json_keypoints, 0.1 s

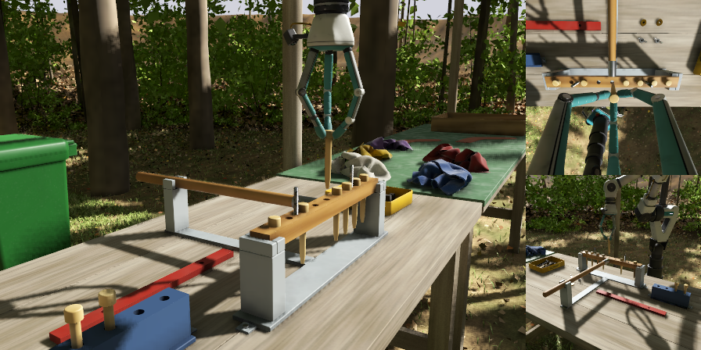R 269 -559 264, 0 -1 -100, -99 -15 0, 14, tips 0 -13 198, 13 7 199, -11 7 199. Base. Camera 636 206 369, -29 -93 -21, -95 30 -1
{"arm": {"points": [269.5, -558.8, 384.4, 286.5, -557.0, 264.4, 252.5, -562.0, 264.4], "thumb": [0.0, -13.0, 198.4], "index": [12.6, 7.1, 198.8], "middle": [-11.3, 7.0, 198.9]}, "base": [0.0, 0.0, 0.000]}

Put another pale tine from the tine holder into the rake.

{"arm": {"points": [267.5, -556.0, 358.1, 277.4, -555.2, 238.1, 257.6, -558.1, 238.1], "thumb": [0.0, -1.8, 195.0], "index": [-5.6, -2.5, 191.4], "middle": [7.5, -2.3, 190.9]}, "base": [0.0, -0.2, 0.000]}
